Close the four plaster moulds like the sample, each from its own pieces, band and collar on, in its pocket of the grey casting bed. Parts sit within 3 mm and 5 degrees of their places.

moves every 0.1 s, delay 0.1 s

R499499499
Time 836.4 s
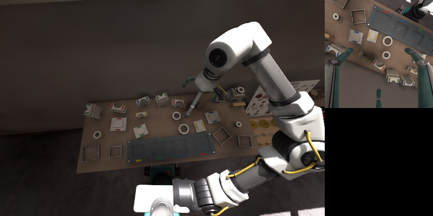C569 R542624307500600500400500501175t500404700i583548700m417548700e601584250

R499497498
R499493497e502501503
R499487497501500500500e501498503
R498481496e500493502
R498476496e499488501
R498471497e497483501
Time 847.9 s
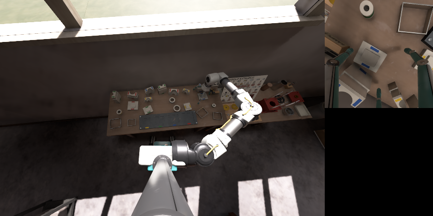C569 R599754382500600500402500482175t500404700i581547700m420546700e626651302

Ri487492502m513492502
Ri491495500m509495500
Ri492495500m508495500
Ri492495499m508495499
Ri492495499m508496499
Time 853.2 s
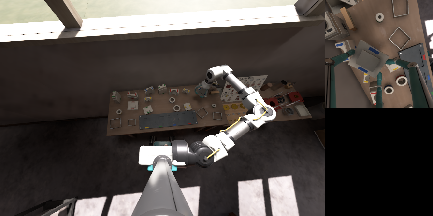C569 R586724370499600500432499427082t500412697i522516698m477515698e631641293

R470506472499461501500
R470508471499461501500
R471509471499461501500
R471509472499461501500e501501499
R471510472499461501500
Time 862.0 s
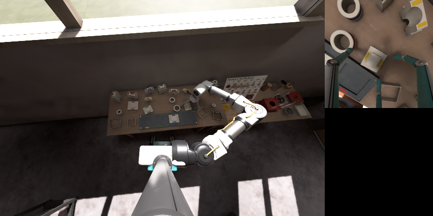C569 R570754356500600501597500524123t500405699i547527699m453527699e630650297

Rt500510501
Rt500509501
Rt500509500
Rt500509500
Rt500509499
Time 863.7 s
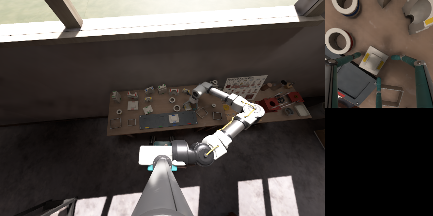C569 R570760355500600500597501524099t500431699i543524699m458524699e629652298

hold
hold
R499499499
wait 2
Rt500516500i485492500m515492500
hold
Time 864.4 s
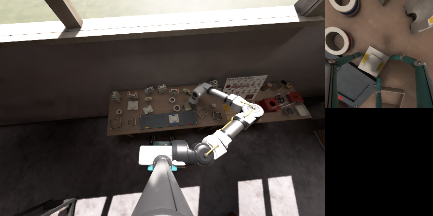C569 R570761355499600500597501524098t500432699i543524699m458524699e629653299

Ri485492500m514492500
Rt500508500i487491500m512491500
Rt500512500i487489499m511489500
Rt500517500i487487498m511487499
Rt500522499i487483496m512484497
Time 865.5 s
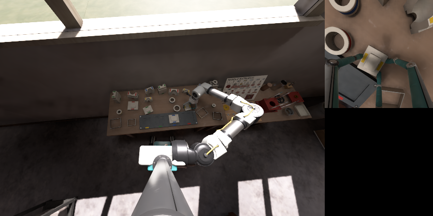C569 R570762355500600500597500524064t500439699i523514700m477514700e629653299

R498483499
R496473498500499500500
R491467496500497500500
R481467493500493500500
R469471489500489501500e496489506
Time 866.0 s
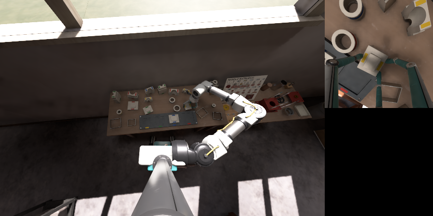C569 R569753355499600500597501526064t500439699i523514700m477514700e630651298

R454477485500483501500e489491515
R442482481500479502500e483490522
R433487478500475502500
R429491476500474502500
R427494475500473502500
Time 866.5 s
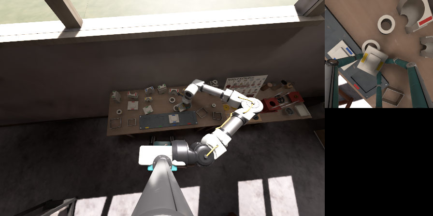C569 R548745348498600500586502551064t500439699i523514700m477514700e624646305

R427496475500473503500
R427498475500473503500e457499537
R427499476499473503500
R427501475499473503500
R427502476499473503500
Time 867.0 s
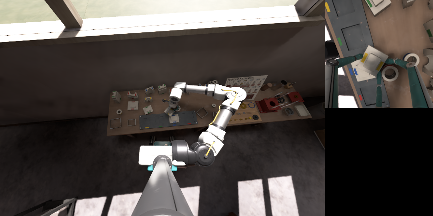C569 R518744338495600498560504580064t500439699i523514700m477514700e606645322

R427503476499473503500
R427503476499473502500e437508529
R427504476499473502500e434510525
R428504476499473502500e433510521
R430505476499474503500e435513515
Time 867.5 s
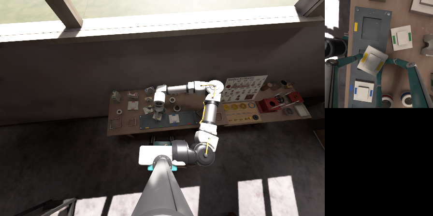C569 R488747328494600494524507597064t500439699i523514700m477514700e580648336

R434505478499475503500e439512511
R444505481499479502500
R456507484499484501500
R471506490499490501500
R484507494500494501500
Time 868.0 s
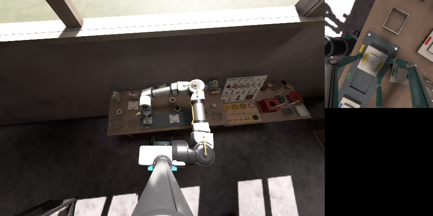C569 R465749320494599490493509599064t500439699i523514700m477514700e555653340

R493508497
R498508498500499501500
R499507499
R499507499
R499506499
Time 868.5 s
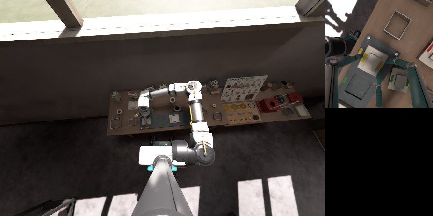C569 R463752319494599490489509599064t500439699i523514700m477514700e552656340

R499505499
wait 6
R499499499
hold
hold
R499501499
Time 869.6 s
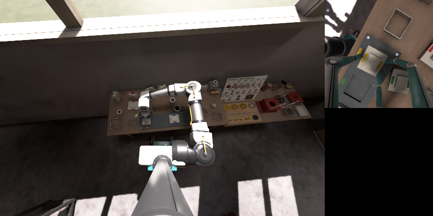C569 R462754319493599490489509599064t500439699i523514700m477514700e551657340

R500503500
R501505500500501500500
R501506500
R500506500
R500504501
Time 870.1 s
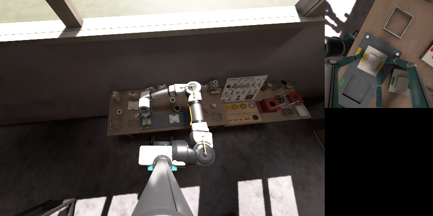C569 R463756319493599490490509599064t500439699i523514700m477514700e551658340

R501501502
R502500502501500499500
Rt500513501i500499499m500499499
R499500499503500498500t500520500i500499498m499499498
R498501497505500497500t500522500i499498498m500497498
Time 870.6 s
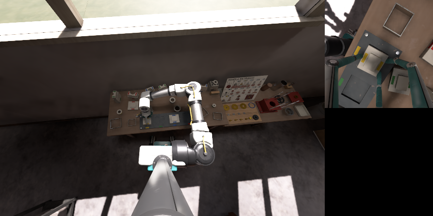C569 R463757320494599491490509599066t500439699i524516700m476516700e552658340

R496501497507500495500t500524499i498494498m501493498
R496501497508500494500t500524499i497490499m502489499
R496501498i496486499m503485499
hold
hold
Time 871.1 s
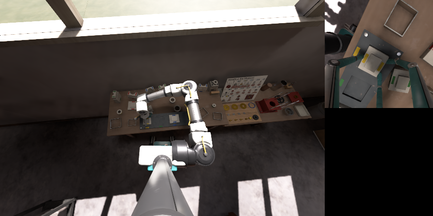C569 R463758320500600499490501600065t500442700i523517699m475517700e545655340

R499500500t500509500i499493500m503494500
Rt500513499i499490500m504491499
Rt500517498i499487499m505488498
Rt500521499i498485498m506485497
Rt500524499i497483497m507483496
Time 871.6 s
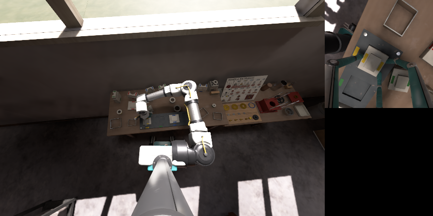C569 R463758320500600500490500600065t500440699i524516700m476516700e544655340

Ri497481496m507481495
hold
hold
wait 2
Rt500486500i517510501m484509501
Rt500487500i521512502m479512502
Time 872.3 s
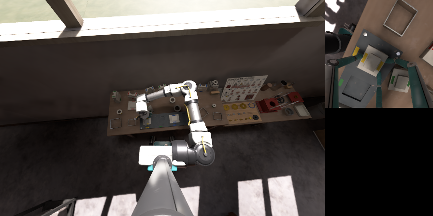C569 R463758320500600500491500600065t500439699i525514699m477514699e544655340

Rt500485499i520513502m480513502
Rt500490500i520513500m481512499
Rt500493501i520513499m482511499
Rt500494501i518511498m484510497
R499501499t500492500i513507497m500500499
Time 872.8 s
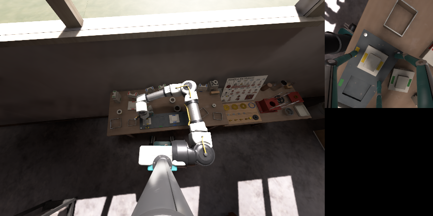C569 R463758319500600499490501600126t500419700i553531700m444534700e544655340

Rt500491499i508504496m508495500
Rt500491499i503501497m509494501
Rt500491499i498497499m506496501
Rt500491499i492494502m509495501
Rt500493498i489492503m512494500
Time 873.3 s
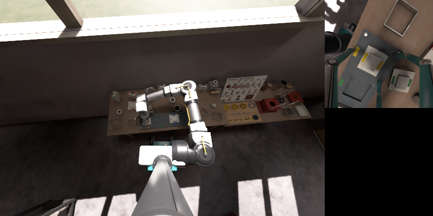C569 R463758320500600500490501600133t500403699i555531697m449530700e544655340

Ri495497502m513494500
Rt500498499i501501501
R499496501500502500500i504504501m498501501
R496489504500505500500i505506500m488506500
R492482509500512500500i505505500m486507500
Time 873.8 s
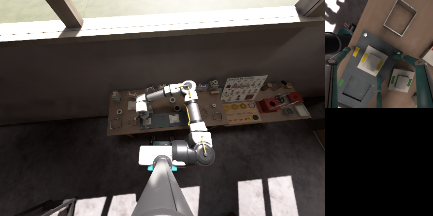C569 R463758320500600500492500600127t500397697i550529700m459526700e544655340

R487477515500520500500i501500499m493503499
R485479517500523500500i498498500m499499500
hold
R494493505500508500500i499499500m501499500
hold
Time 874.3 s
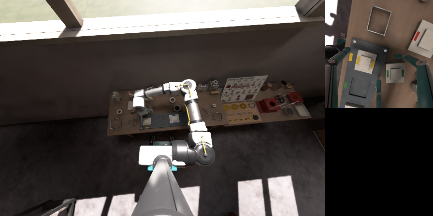C569 R459750325500600499515501599134t500397697i551530700m449529700e543652340

hold
hold
R497497502500503500500
R494495505500508500500
R489492512500517500500
R484491519500525500500
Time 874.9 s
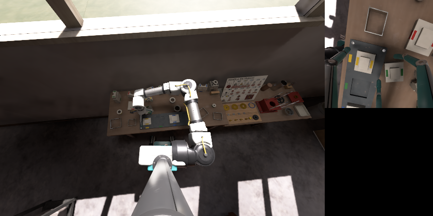C569 R458749326500600499520501598134t500397697i551529700m450529700e542651340

R478490526500534500500
R473491532500541500500
R470493535501545500500
R469495536501547500500
R470497537501548499500
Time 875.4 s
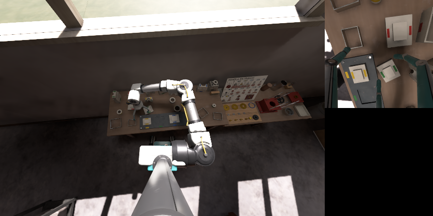C569 R449746337500600499563501578134t500397697i551529700m450529700e536651339

R470499536501548500500
R472502534501544500500
R475505530501539500500
R481507522501530500500
R486508516501521500500
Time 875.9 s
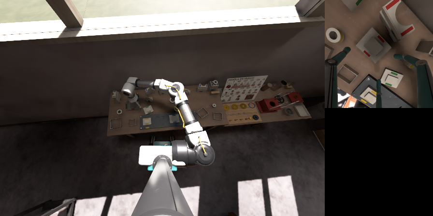C569 R438746352500600499597500522134t500397697i551529700m450529700e523654336

R492509509501512500500
R496510504
R499510500
R500510499
R500509499
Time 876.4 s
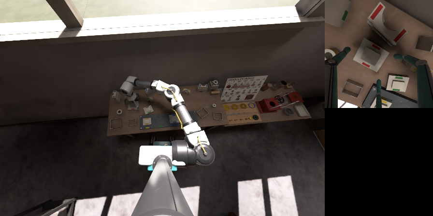C569 R434751357501600499600499503134t500397697i551529700m450529700e518658334

R500507499
hold
R500502499
hold
hold
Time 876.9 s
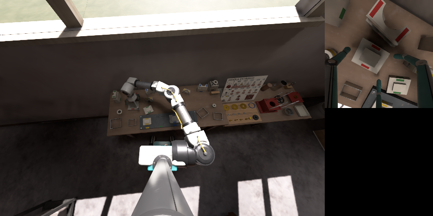C569 R434753357500600500600500503134t500397697i551529700m450529700e518659334

hold
R500502498500501501500
R500505498
R500512499
R500516499
R500517499
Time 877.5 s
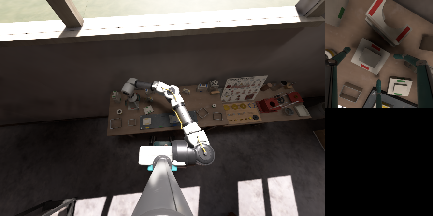C569 R434755357500600500600501502134t500397697i551529700m450529700e518661334

R500513499
R500508499
hold
hold
hold
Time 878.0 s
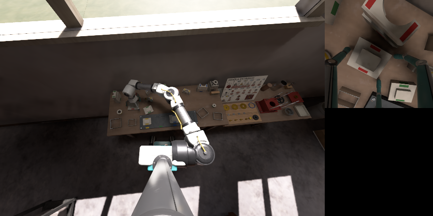C569 R434761357499600500600501502134t500397697i551529700m450529700e518664333

hold
hold
hold
R501499500
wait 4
Rt500510503i482490500m518490500
hold
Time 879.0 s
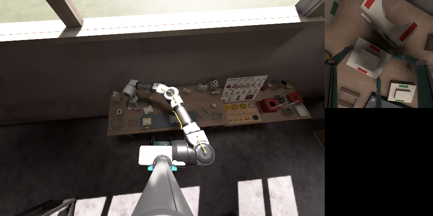C569 R435761357499600500600501502134t500397697i551529700m450529700e518664333

Rt500509502i487492500
Rt500508501i494495499m506495499
Rt500509501i493492499m507493499
Rt500512502i491490498m509490498
Rt500517504i490488498m510488498
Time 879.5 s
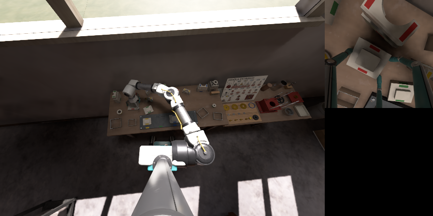C569 R435761357500600500600500502105t500404697i534521700m466521700e518664333

Rt500522505i489486497m510486497
Rt500523506i489485497m510485497
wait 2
R500491498
R501483498
R508470497
R518460495
R533453491500499501500
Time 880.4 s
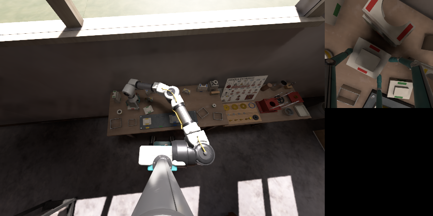C569 R435757356500600500600500502102t500405697i533521700m467521700e519661334

R547451488e555462514
R559454485499499501500
R567459483
R572468482498499501500
R574475482
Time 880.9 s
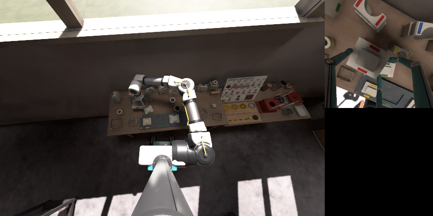C569 R454739352498600500600502503102t500405697i533521700m467521700e542647340

R574483482498499500500
R574489482498499500500
R574495482498499500500
R573499482498499500500e574497479
R573503481498499500500e572500475
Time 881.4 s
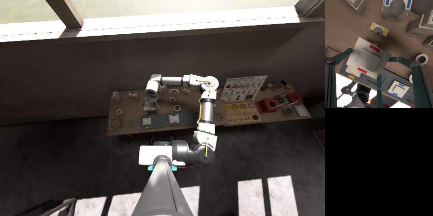C569 R485732345497600499600503505102t500405697i533521700m467521700e574642337

R572505481498499500500e570502470
R572506482498499500500e570505465
R572509481498499500500e570508459
R573510482498498500500e569510453
R572511482e566511448
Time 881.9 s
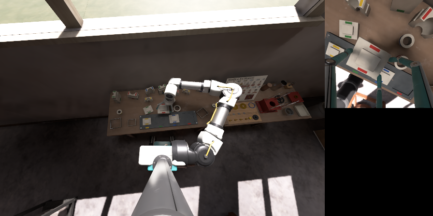C569 R515735338496600497600504506102t500405697i533521700m467521700e603642324

R572512482499499500500e561511443
R572513481499499500500e557511438
R572513482499499501500e553513432
R571513482498499501500e549514429
R568513482e541513430
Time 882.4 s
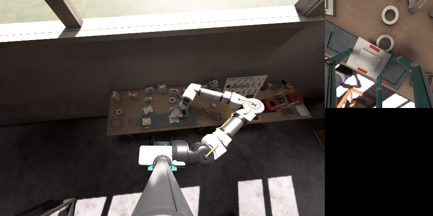C569 R545740331495600495600505508102t500405697i533521700m467521700e628646301

R563513483499499500500
R551513486
R539513489
R524512494
R512512497
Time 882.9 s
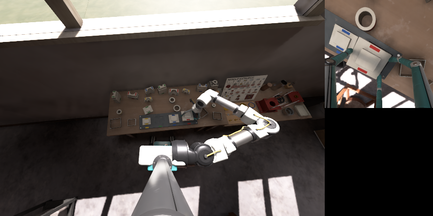C569 R570747326494600494599506509102t500405697i533521700m467521700e640651277

R504511498
R500511499
R499510499500500500500
R499509499
R499507499
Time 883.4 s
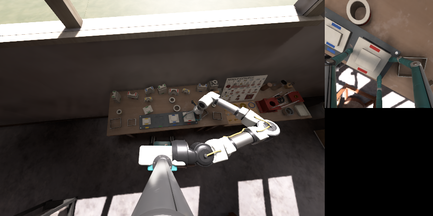C569 R573752325495600494599506509102t500405697i533521700m467521700e641653275

R498505499
hold
hold
R499499499
hold
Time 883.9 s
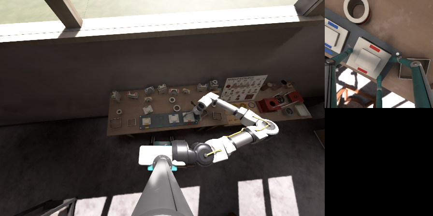C569 R573755325495600493599506509102t500405697i533521700m467521700e641654275

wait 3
R498498499
hold
hold
R498498499
R497499499499499500500
R497501499
R498504499
R499504499
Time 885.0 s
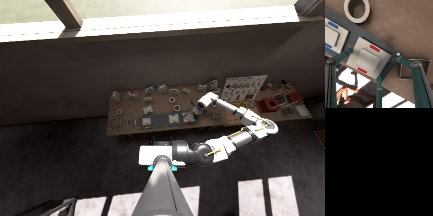C569 R573755325495600493599506510102t500405697i533521700m467521700e640654277

R500502500
R501499501
R501498502
R500499501501500500500
R498500499503500499500
